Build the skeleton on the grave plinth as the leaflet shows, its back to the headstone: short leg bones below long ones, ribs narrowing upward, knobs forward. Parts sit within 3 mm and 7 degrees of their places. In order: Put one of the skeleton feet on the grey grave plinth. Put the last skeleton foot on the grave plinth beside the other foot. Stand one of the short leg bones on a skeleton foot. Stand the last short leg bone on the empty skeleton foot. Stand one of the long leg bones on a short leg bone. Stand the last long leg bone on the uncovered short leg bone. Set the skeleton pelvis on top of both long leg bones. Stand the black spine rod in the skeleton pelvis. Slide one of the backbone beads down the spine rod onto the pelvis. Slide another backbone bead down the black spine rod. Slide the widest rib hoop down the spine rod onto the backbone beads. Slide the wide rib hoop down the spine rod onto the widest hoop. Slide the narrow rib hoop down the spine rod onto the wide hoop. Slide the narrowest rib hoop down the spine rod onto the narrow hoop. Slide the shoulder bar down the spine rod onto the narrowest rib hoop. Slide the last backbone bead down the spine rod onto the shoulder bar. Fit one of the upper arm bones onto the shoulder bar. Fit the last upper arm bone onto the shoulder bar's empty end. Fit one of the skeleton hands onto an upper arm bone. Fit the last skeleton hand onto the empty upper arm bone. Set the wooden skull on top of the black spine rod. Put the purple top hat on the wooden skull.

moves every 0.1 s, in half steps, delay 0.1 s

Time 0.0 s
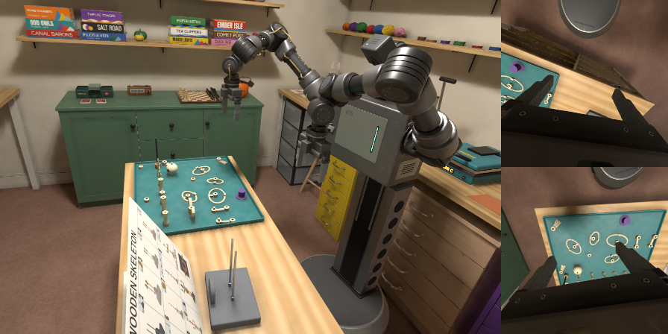C526 R486603576500600500548500412110e530521621 L560618479500600500548500412110e591525429

hold
R500496500 L500496500
R500488500e500488500 L500488500e500488500
R500476500e500476500 L500476500e500476500
R502464499e500464500 L502466499e500464500
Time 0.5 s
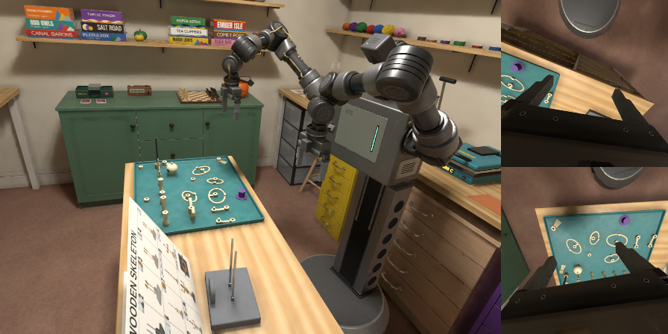C526 R486601576500600500548500412110e530521621 L560616479500600500548500412110e591524429

R502456499e502458499 L502456499e502458499
R500446500e504452498 L500446500e504452500
R500448500e502454499 L500448500e503452501
R502454499e500456500 L502456499e500456500
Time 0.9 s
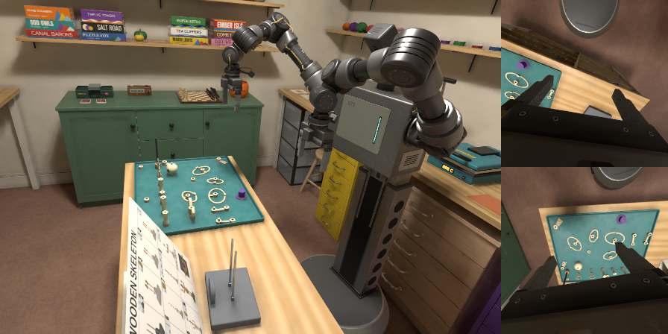C526 R486592576500600500548500412110e530512620 L560606479500600500548500412110e592515429

R500458500e500456500 L502458499e500458500
R500458500e500456500 L500458500e500458500
R500456500e500456500 L500454500e500456500
R502454499e500456500 L500454500e500456500
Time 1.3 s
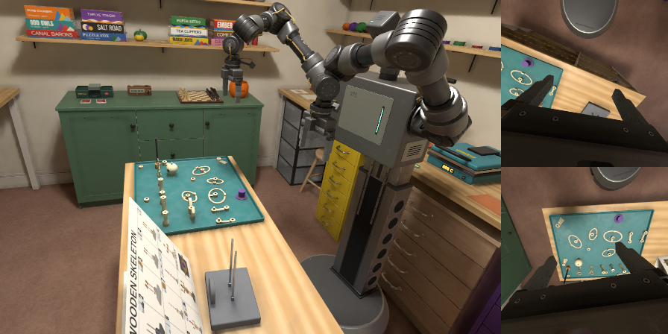C526 R486583576500600500548500412110e530503620 L560597479500600500548500412110e592506429

R500456500e500458500 L500458500e498456501
R500458500e500458500 L500460500e498458501
R500458500e500458500 L500458500e500458500
R500458500e500458500 L500456500e500458500
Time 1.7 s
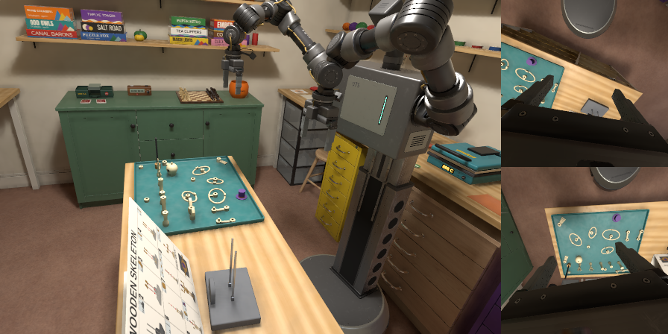C526 R486574576500600500548500412110e530494620 L560588479500600500548500412110e592497429

R500460500e500458500 L502458499e500458500
R502458499e500458500 L502458499e500458500
R502458499e500458500 L500460500e500458500
R500458500e500460500 L500458500e500458500
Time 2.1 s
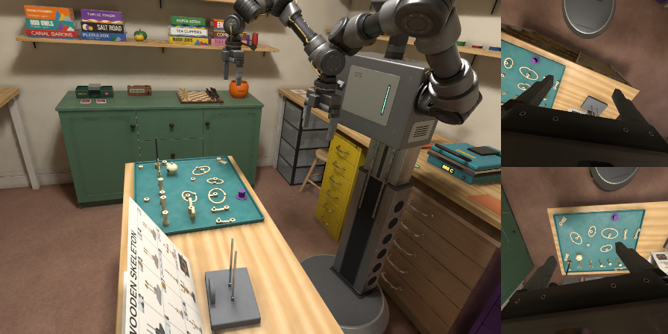C526 R486565576500600500548500412110e530485620 L560580479500600500548500412110e592488429

R500458500e500458500 L500458500e500458500
R500466500e496462502 L500466500e496462500
R501476502e495470504 L500478500e493470499
R500488500 L500488500e496484500
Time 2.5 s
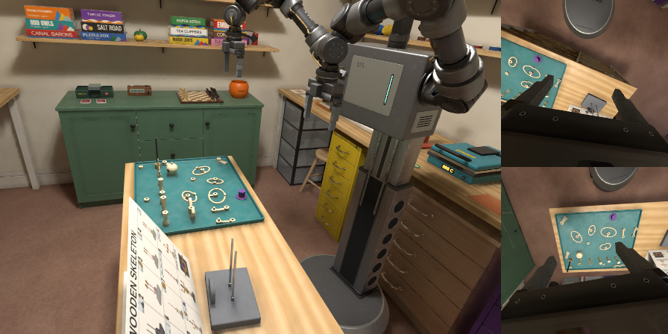C526 R486557576500600500548500412110e530477620 L560572479500600500548500412110e592480429

hold
hold
hold
hold
hold
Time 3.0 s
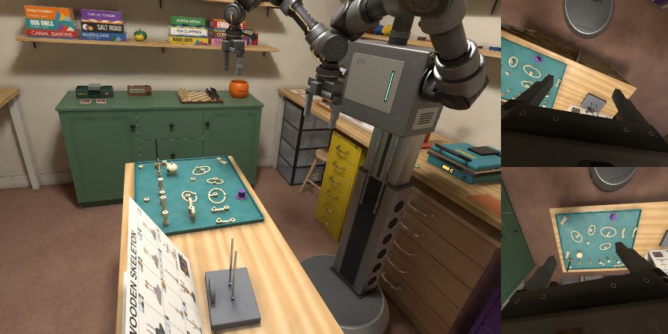C526 R486556576500600500548500412110e530475621 L560571479500600500548500412110e591478429

B507500496
B521500489
B537499480
B547499475
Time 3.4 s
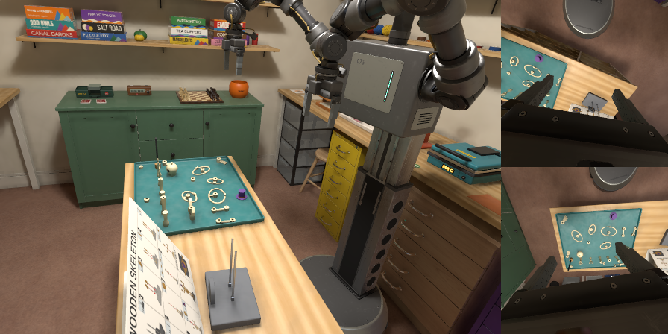C526 R485555577499600500547500412110e527475620 L558570479499600500547500412110e586478428

R485508496 L485506496 B551499474
B546499477
R503498503 B533499481
B517500491
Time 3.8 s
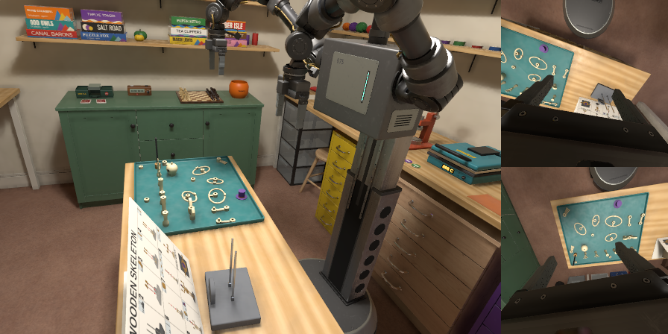C526 R467557578501600500540500408110e516475620 L532572475501600500540500408110e561478424

R522490505 B504500503
B499500515
B499500528
L499500494 B500500540
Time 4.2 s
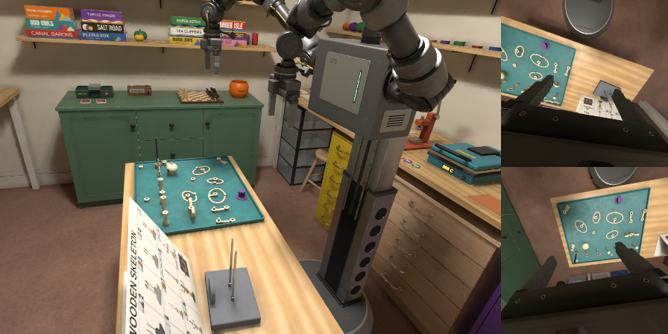C526 R465556578500600500540500408110e512475618 L530571475500600500540500408110e557478422

R483506488 L486506489 B500500551
B500500560
R498500496 L501500497 B500500568
R512494501 B500500572
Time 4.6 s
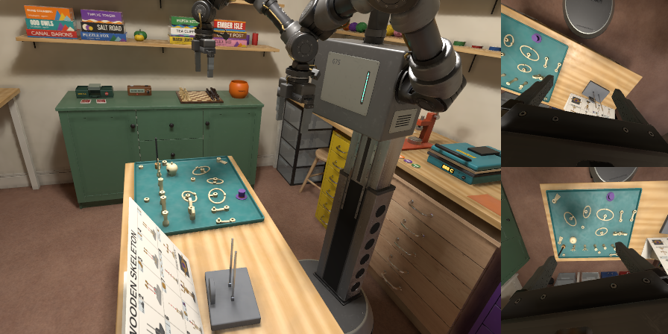C526 R458557555501600500553500415110e500475602 L537572462501600500553500415110e572478415

B500500577
B500500579
R497502497 L497502497 B500500578
B500500576
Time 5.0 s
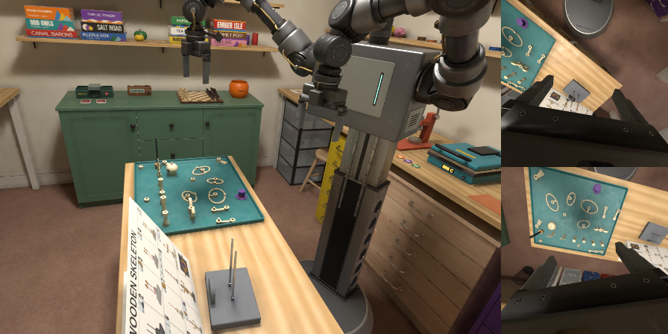C526 R457556520500600500570500429110e485474574 L555571447500600500570500429110e597478408

B500500570
B500500565
B500500556
B500500547
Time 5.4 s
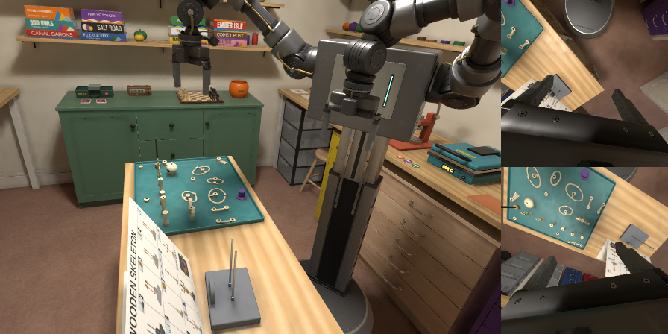C526 R460557486500600500584500445110e477474546 L571571436500600500584500446110e622478407

B500500536
R495502502 B500500523
R495502504 L495500502 B500500510
R499500507
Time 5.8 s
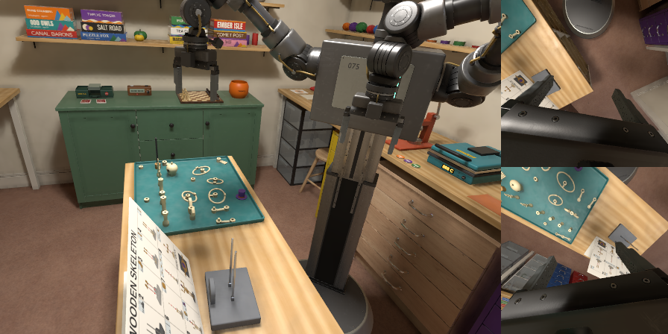C526 R465556469500600500589500455110e475474530 L581571432500600500589500455110e635478408

hold
hold
hold
L501500497
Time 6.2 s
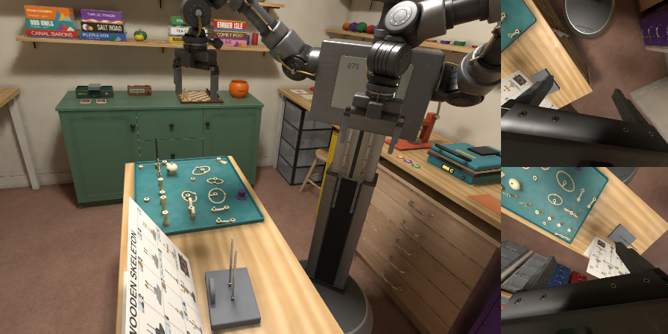C526 R465556470500600500590500455110e475475530 L581571432500600500590500456110e635478409

R499500498
hold
hold
hold
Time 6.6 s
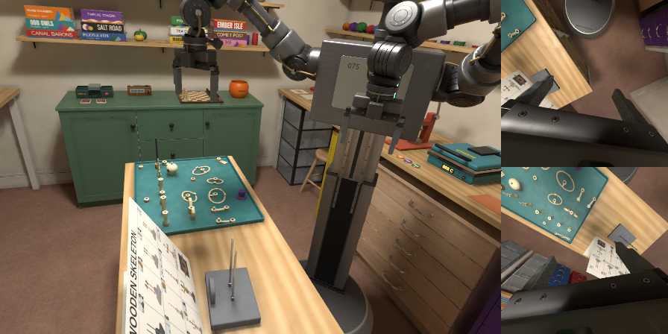C526 R465556469500600500589500455110e475475530 L581571432500600500590500456110e635478409

hold
R501514522500496500500 L505500491505492498500
R502532548502490499500 L510500484513484494500
R502548572502484499500 L512498479520476491500
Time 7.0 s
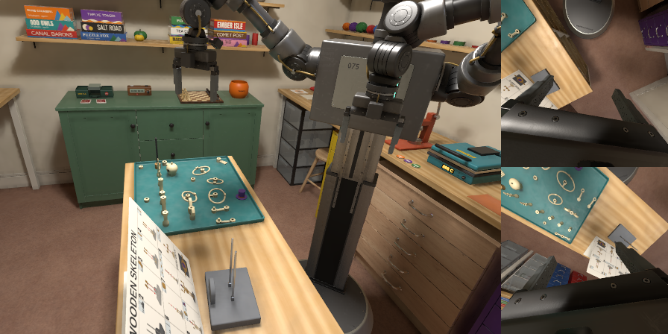C526 R465557471500600500590500456110e475475532 L581571431501600501590500457110e635478408

R501556585502482499500e485524568 L513496475523472492500
R501562594504480498500e485530575 L514498472525470493500
R503562595504480498460e484538575 L515498471525470493500
R504562592504480500460e489536573 L515496469526470495500
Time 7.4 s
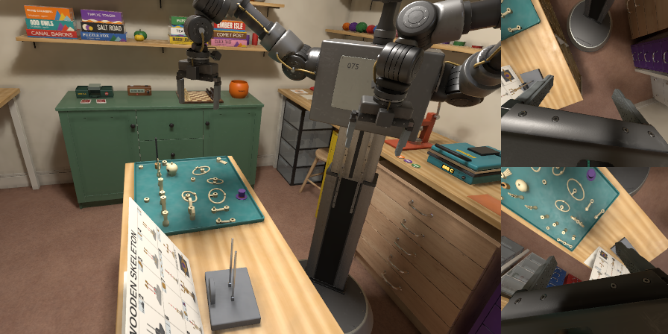C526 R465569487501600502595500468110e471481546 L584571426504598518597500475110e641483402

R502562591504480500460e491538572 L513496470527470497500
R502564591504478500460e497536565 L513498470528472498500
R503564593504478500460e501532565 L511498471526472499500
R503562595506478499467e503538565 L511496471527470501500
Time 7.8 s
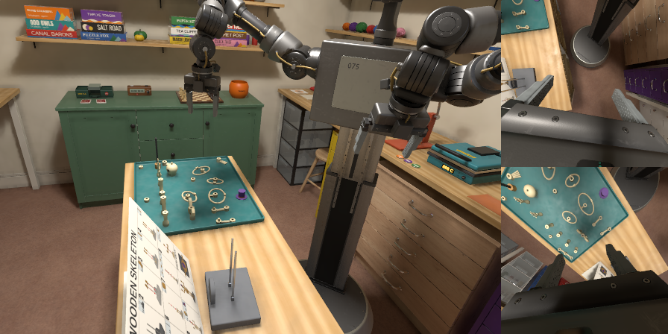C526 R466582507501600504598500483070e468490561 L587570420501593537600500496110e649490396

R503564595508478499500e503542560 L511494471527470501500
R505564594509478500500e507534550 L511496471526470504500
R503564595512476501500 L508496470527470506500
R505566594513476501500 L508496468527470507500
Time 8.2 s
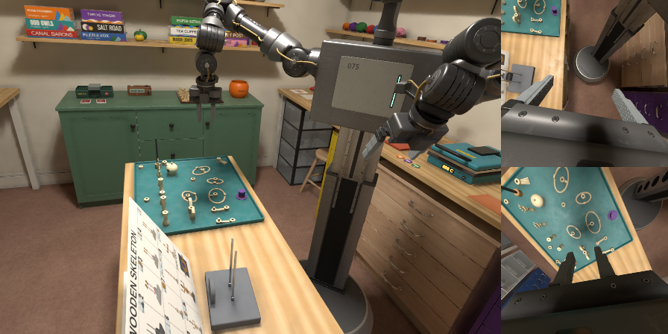C526 R466596526500600508600500499037e469498574 L589569414491584553598500518110e659498391

R505566594514476502500 L508494468526470508500
R507566593514474502500 L508494468524470509500
R507564593517472503500 L507494466525470511500
R505564594518472505500 L507494466525470513500
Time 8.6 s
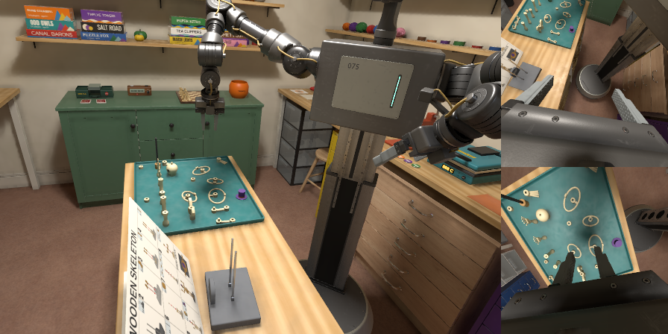C526 R467610545497598517599500517037e471501579 L590568407473572564592500539110e671508388

R504566592518474505500 L508494464524470513500
R507568593519472507500 L508494464522470514500
R506566592519470509500 L506492464521470517500
R506568592519470509500 L506492464522470519500
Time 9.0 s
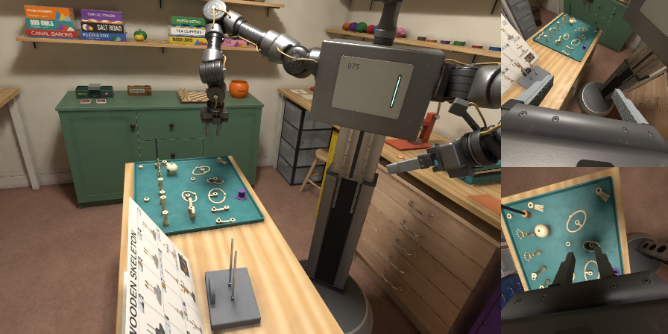C526 R469624564489595528593500536037e469507580 L592567400453557567582500557110e684519387

R505568590518470511500 L507492462522470519500
R505568590519470513500 L507492462519470518500
R506566587519470513500 L506492464517472519500
R507566589517470514500 L507494471515476518500
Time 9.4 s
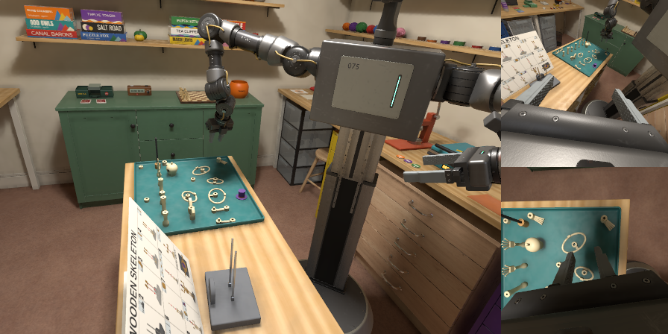C526 R470638583475590537583500556037e465519580 L593565392433541562568500573110e696532389

R505566588516470515500 L505496476510482513500
R504564586516470515500 L502496484506488508500
R504564582514470516500 L500498491502492505500
R502562567511476515500 L501498497502496504500
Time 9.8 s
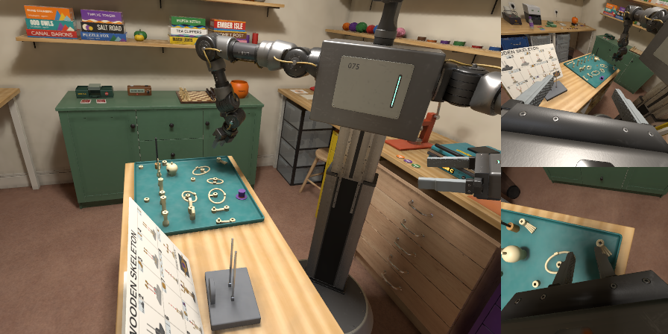C526 R471652602458581540569500572037e464535580 L594564387422529555557499582110e703539392

R503560551508482512500
R502552528503488507500 L500500500
R501538508502494504500
R500522500
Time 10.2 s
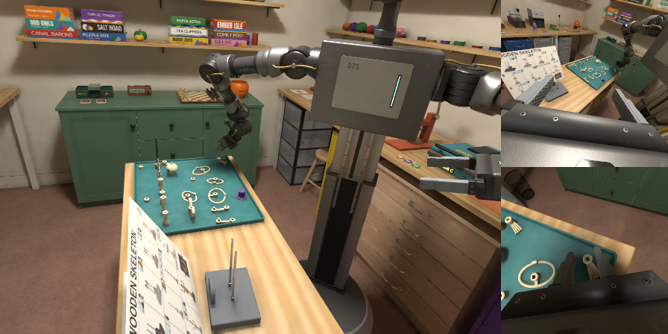C526 R471664613446575539558500581037e467555582 L594564387420528554556500583110e704540392

R499512498
hold
hold
hold
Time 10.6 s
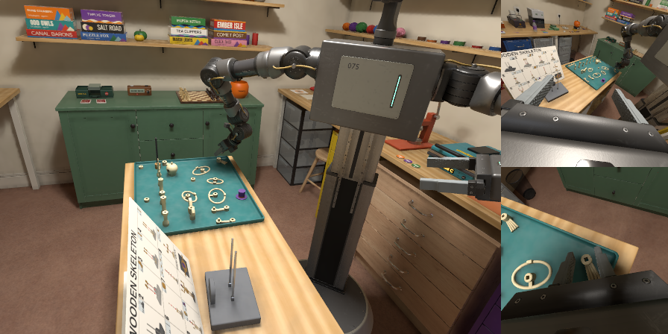C526 R471667613446574539558500582037e468558582 L594564386420528554556500583110e704540392

R477498493500494500500
R451496483498488501500
R423494475498480501500
R411494472500476500500
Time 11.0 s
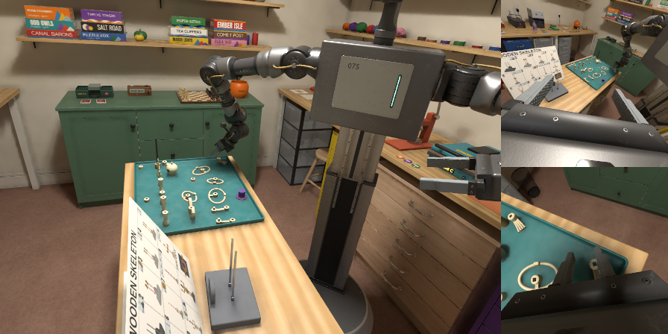C526 R465667611443574535553501585037e467557581 L594564386420528554556500583110e704540392

R399492471500474500500
R397492467500474500500
R398490469500474500500
R399492466500474500500
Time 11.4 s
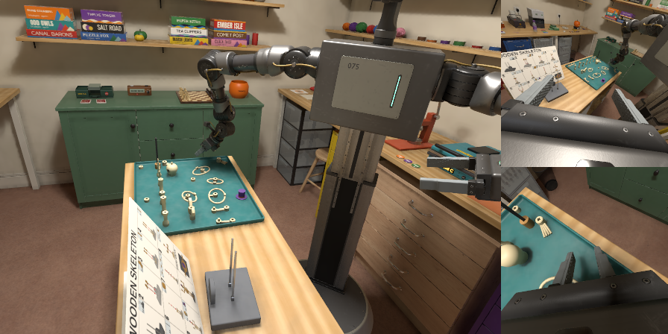C526 R444665605438574524536500593037e465551580 L594564386420528554556500583110e704540392

R398490469500474500500
R398492469500474500500
R401492470500474500500
R407494469500474500500
